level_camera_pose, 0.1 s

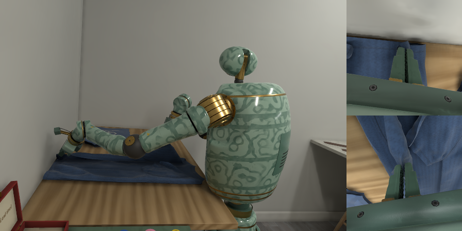R 9 385 1293, -28 96 -4, 18 1 -98, 5. L -471 466 1188, -59 71 38, 6 -44 90, 2. Base. Camera 1319, 2 19 98, 99 -11 0
R502596573472596496518501402005 L382617547441571538506456590002 B500500500

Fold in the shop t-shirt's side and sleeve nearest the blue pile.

R502596573473596496519501402007
